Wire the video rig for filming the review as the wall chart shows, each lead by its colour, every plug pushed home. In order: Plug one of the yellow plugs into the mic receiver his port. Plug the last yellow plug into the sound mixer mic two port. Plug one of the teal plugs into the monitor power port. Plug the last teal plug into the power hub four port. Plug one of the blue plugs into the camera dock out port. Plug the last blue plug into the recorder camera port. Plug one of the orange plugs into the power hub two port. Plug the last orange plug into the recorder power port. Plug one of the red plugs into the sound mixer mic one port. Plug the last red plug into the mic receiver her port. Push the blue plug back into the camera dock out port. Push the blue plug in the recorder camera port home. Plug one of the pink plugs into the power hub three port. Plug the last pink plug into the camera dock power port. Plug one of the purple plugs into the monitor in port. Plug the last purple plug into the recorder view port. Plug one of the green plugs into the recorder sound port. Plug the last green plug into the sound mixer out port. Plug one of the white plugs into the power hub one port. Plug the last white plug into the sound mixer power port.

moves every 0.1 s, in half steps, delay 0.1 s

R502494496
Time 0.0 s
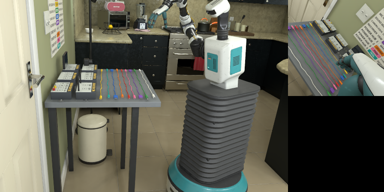C520 R523541692500600500415500447096t515488623i521606624m504606625r487607622l472604602e580542757

Rm500498500
Ri498500500m500481499r500489501l500498501
Ri496500500m500456485r500458494l502476507
Ri495500500m502445462r502437467l506446496
Rm502460457r503451448l507440468
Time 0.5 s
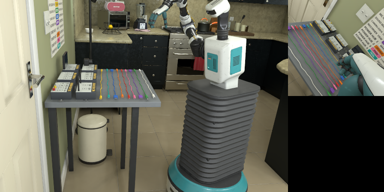C520 R523541692500600500415500447085t515488623i518605624m504571617r487576620l473588608e580542757

Ri498500500m502484470l505463455
Rm501496488l501490466
Rm500499494l500500486
Rt500501500i500499500m500500495r500500495l500501494
R502490496t500512501i500489501
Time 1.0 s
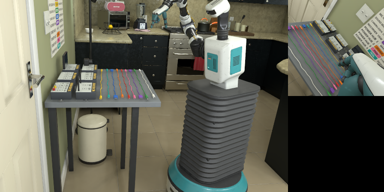C520 R523541692500600500415500447072t515488623i515605624m506543577r490540570l478538563e580542757

R502480496t500515501i500487501
R502478496t500514501i500485501
Rt500513500i500486500
Rt500514500i500487500
Rt500513500i500488500
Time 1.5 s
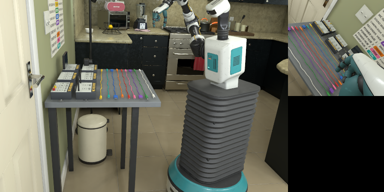C520 R523538692500600500415500447041t515508624i515584625m506544574r490540566l479539560e587535755

Rt500511500i500488500
R502494496t500509500i500488500
Rt500509500i500490500
R503492498t500508500i500495500
R503486498t500503500i500497500e491502504
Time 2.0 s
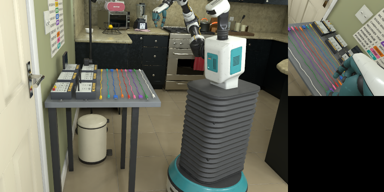C520 R523538692500600500415500447016t515524625i516566625m506544574r490540566l479539560e587535755

R504476499e490490507
R504466499t500506498i500492498m500500499r500500499l500500499e492478509
R503458498t500502500i499500500m500500501r500501500e492466509
R503448498t500506499i500495499m500500499r500500499e499452508
R502438496500500503500t500499501i500503501m500500501r500500501e511436504
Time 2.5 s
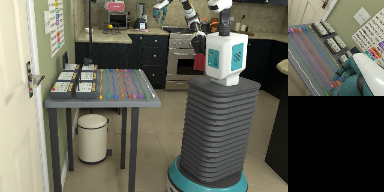C520 R524532693500600500415500447008t515530624i515562625m506544574r490540566l478539559e588529756

R502436496l501500501e520428497
R502446496e508442501
R502452496e499454506
R499454496r500500499e495456506
R499454496e496454505
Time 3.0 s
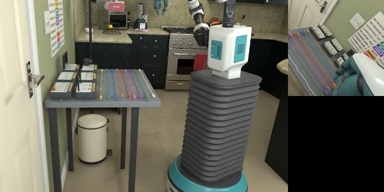C520 R524518693499600499415499447009t515529625i516564625m506544575r490540567l479539560e593512755

R501456494e493458508
R501454494e495454506
R499452496e495456506
R499454496e492458506
R499456496e490460507
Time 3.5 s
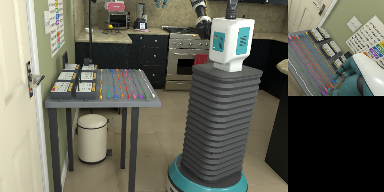C520 R524508693499600499415499447010t515529625i516564625m506544575r490540566l479539560e595499755

R499458496e490460507
R499456496e494460505
R498456494500500500500e494458505
R498454494e495454504
R498456494e494460505
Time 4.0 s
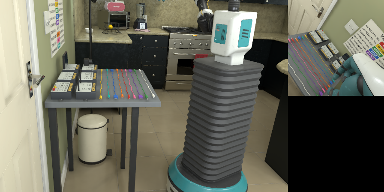C520 R524498693499600499415499447010t515529625i516564625m506544575r490540566l479539560e596487756

R499458496e492462506
R499460496e489468508
R498460494502500499500e490466507
R498456494e489460506
R500452493e492458506
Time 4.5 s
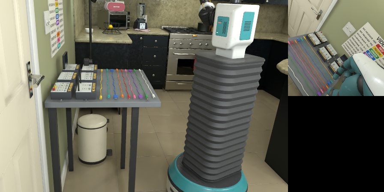C520 R524488693499600500415499447010t515529625i516564625m506544575r490540566l479539560e597476756

R500450493e490460507
R498452494e486464508
R498456494e480474513
R498466494e470488517
R498476494e475496514
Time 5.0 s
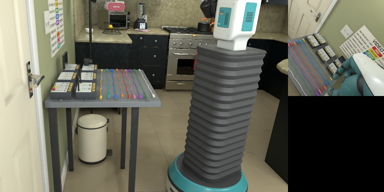C520 R524477692500600500415500447010t515529625i516564625m506544575r490540566l479539560e596464756

R498488494e483502508
hold
hold
hold
hold
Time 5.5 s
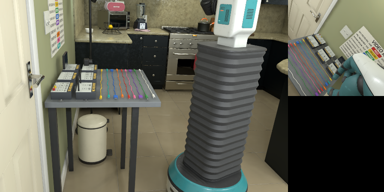C520 R523476692500600500415500447010t515529625i516564625m506544575r490540566l479539560e594462758

hold
hold
R496496495
R492496493
R486500488497500500500
R479502486496498501500
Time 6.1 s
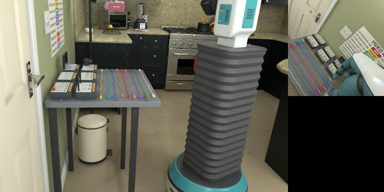C520 R522476692500600500415499447010t515529625i516564625m506544575r490540566l479539560e593462757

R472508483
R466510481497498502500
R460512477495498504500
R457516473492496503500
R453520471492496503500
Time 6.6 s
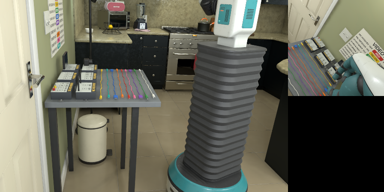C520 R515479689498600496416496446010t515529625i516564625m506544575r490540566l479539560e586465758

R447524467490498503500
R444528462488498504500
R443532458488498504500
R443536455485498504500
R443540451484498505500
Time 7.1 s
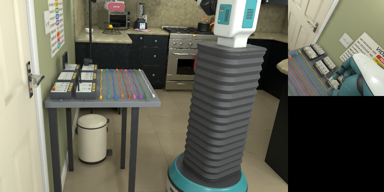C520 R502487681496599486418489444010t515529625i516564625m506544575r490540566l479539560e570476758

R442544446482498503500
R443548445481500502500e444570479
R448550444480502500500e445590477
R453554441478502501500e440612470
R453558441478504501500e455604467
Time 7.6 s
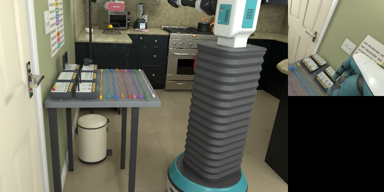C520 R488499668495595470418479447010t515529625i516564626m506544575r490540566l479539560e554496754

R457562440476504501500e461602462
R463564441474506499500e471602459
R469564443476506498500
R475566444475508497500
R479566446475510497500
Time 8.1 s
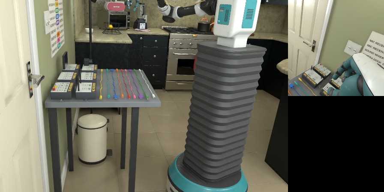C520 R479516654494587451416470455010t515529625i516564626m506544575r490540566l479539560e545523744

R485566451475510497500
R491566454476512495500
R494568459477514492500
R499570463478516491500
R504580472480520487500
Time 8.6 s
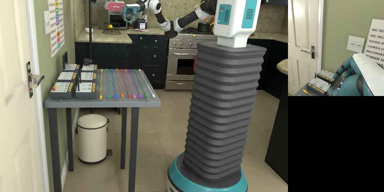C520 R475533643493575435410466471010t515529625i516564626m506544575r490540566l479539560e547548731

R508590481485524484500
R512600493487526480500
R518604504490528477500
R523602510493530478500
R526594515494530479500
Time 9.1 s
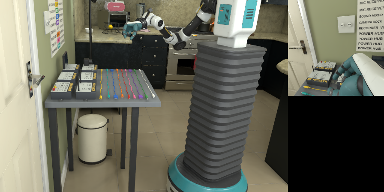C520 R477556640489568428402479495010t515529625i516564626m506544575r490540566l479539560e561567721

R529588515496528481500
R529576515497526482500
R528566517498522484500
R525554513498518487500
R522544513498516491500
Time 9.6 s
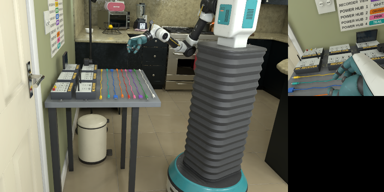C520 R484577645484568428402495517010t515529625i516564625m506544575r490540566l479539560e578577716

R520534510500514493500
R515524506501510494500
R510512503
R504504499500502497500
hold
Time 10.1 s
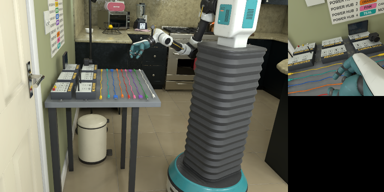C520 R487584647481568429403500526010t515529625i516564626m506544575r490540566l479539560e586580714

hold
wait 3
R502496496
R502494496
hold
hold
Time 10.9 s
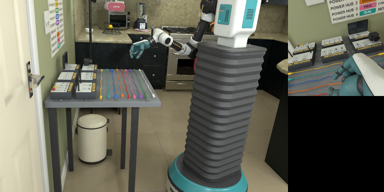C520 R487583647481568429403500526010t515529625i516564625m506544575r490540566l479539560e586580713

hold
B501501500
R500498497 B505504499
B512509498
B519514496
B526519495
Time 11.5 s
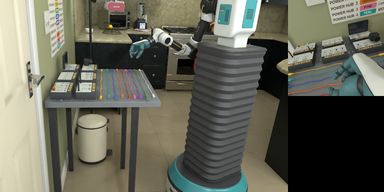C520 R487583646481568429403500526010t515529625i516564626m506544575r490540566l479539560e585580711

B533524494
B538529494
B543532493
B547535492
B551537490
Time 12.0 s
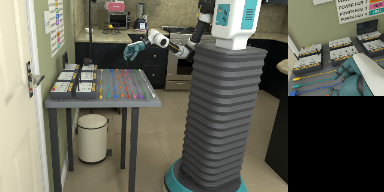C520 R477583625479568430404500529010t515529625i516564625m506544575r490540566l479539560e576580685

B552538490
B554540490
B553540491
B552539491
B551537491
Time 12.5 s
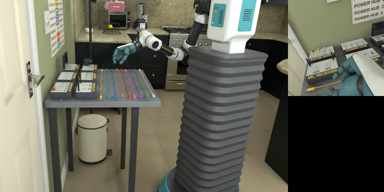C520 R465583601477568431405500532010t515529625i516564626m506544575r490540566l479539560e567580662

B548535491
B544532492
B540530493
B534525494
B528521495
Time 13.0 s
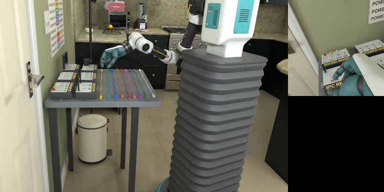C520 R452584578475568431406501534010t515529625i516564626m506544575r490540566l479539560e556580637

B520515496
B513510498
B506505499
hold
hold
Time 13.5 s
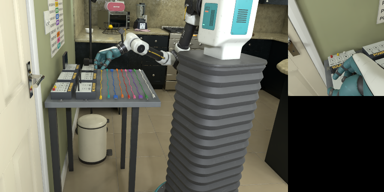C520 R447583569474568432407500535010t515529625i516564626m506544575r490540566l479539560e551580627

hold
hold
hold
R502516496
R503536500
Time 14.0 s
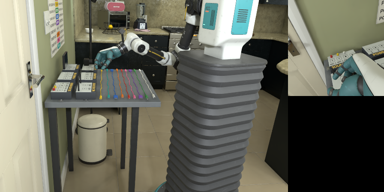C520 R447583569474568432407500536010t515529625i516564625m506544575r490540566l479539560e552580626

R506558501
R506568501
R507578500
R507582500
R507574500
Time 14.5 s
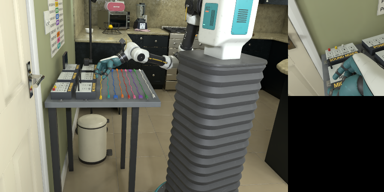C520 R448597570474568432406500535010t515529625i516564626m506544575r490540566l479539560e557582623

R504562499
R503548500
R503536500
R502520499
R502506499
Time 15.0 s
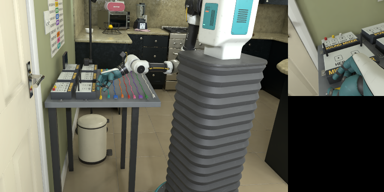C520 R449613570474568432406500535010t515529625i516564626m506544575r490540566l479539560e561583619

hold
hold
R499510496
R501522494
R501526494501500502500
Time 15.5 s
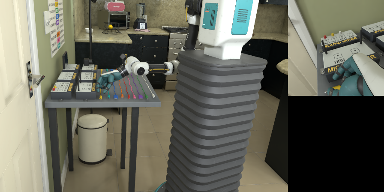C520 R449615570474568432407500535010t515529625i516564626m506544575r490540566l479539560e562583619

R501522494
R500516497
R502514499
R502510499
R504508499
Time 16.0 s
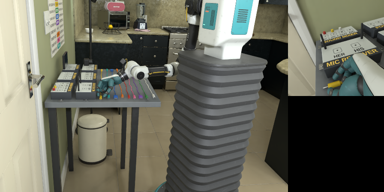C520 R449620570474568432406499535010t515529625i516564626m506544575r490540566l479539560e562584616

R510504500
R516500501
R517498500
R518498501
R517498500
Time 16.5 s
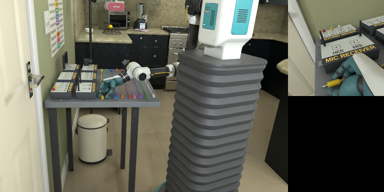C520 R452621570474568432407499536010t516529625i516564626m506544575r490540566l479539560e565584617

R518498501
R517498500t499500500
R516498501
R510492500
R506484501500498500500
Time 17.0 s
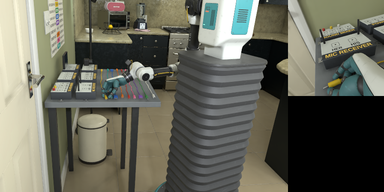C520 R456621571474568432407500536010t515529625i516564626m506544575r490540566l479539560e569583618

R502472499500496500500
R499466498500492500500
R499464498500486500500
R501468502500480500500
R501480504500478500500
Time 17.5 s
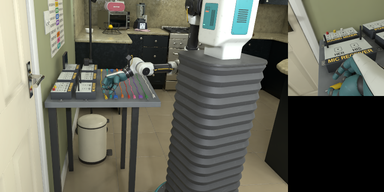C520 R457615571479568430404499529010t515529625i516564626m506544575r490540566l479539560e567582623

R499492506500478500500
R498500504500478500500
R498502504500478500500
R498500504500480500500
R496500505500480500500
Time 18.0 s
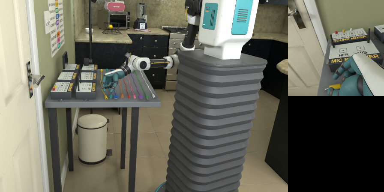C520 R457614572492568427401499510010t515529625i516564626m506544575r490540566l479539560e561578633

R496500505500478500500
R498500504500478500500
R497500502500478500500
R497502502500480500500
R498502504500482500500
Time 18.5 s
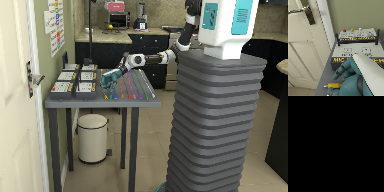C520 R457615574505568427400499492010t515529625i516564626m506544575r490540566l479539560e554573641

R500500503500484500500
hold
hold
hold
R504502505502496499500
R506506511502492499500
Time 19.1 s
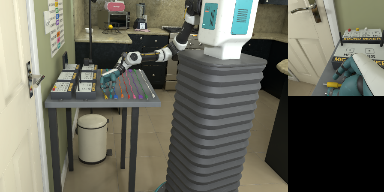C520 R457615574511568427401499484010t515529625i516564626m506544575r490540566l479539560e549570644

R506508515502488499500
R509506516500488500500
R508506514500488500500
R508508514502490499500
R506508508502492499500
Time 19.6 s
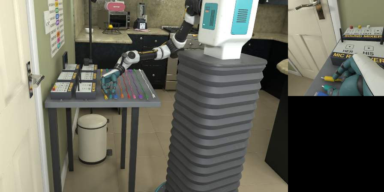C520 R459618579519568429403500474010t515529625i516564626m506544575r490540566l479539560e546566648

R504510505
R501512502500498500500
R502512499
R498508497
R495506496
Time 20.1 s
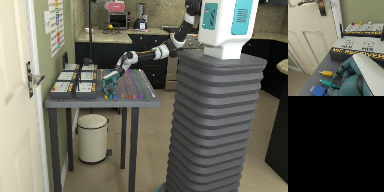C520 R459621580521568430404500471010t515529625i516564626m506544575r490540566l479539560e545567647

R491502494
R489498496
R491492494
R492484493
R493476488
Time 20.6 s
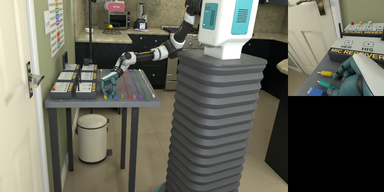C520 R457621579521568430404500471010t515529625i516564626m506544575r490540566l479539560e544568645

R492472483
R489474476
R487478472
R489486478
R494492489
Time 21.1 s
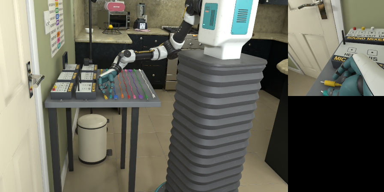C520 R455616575521568430404500471010t515529625i516564626m506544575r490540566l479539560e543569643

hold
hold
hold
R507498492500494500500
R510498487498490501500
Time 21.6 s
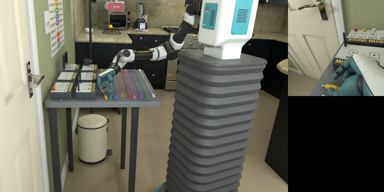C520 R454615574521568430404500471010t515529625i516564626m506544575r490540566l479539560e542569642

R511496484498488501500
R509496486500490500500
R507496490500492500500
hold
R502498499
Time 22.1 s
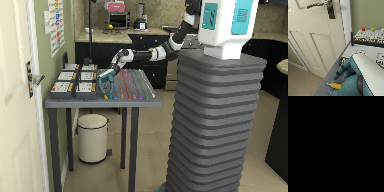C520 R456615571527568432407500463010t515529625i516564626m506544575r490540566l479539560e541570641

hold
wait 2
R500508493501506502500
R499518488503508500500
R500522487502508499500
R503518490500506500500
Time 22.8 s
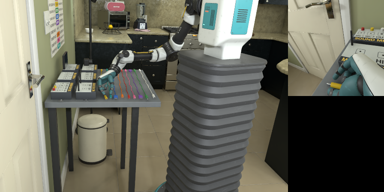C520 R456617571525568431406500466010t515529625i516564626m506544575r490540566l479539560e542571639

R504516495
R504516499
R504514502t495497500
R504514502t493496500
R506512501t491495500
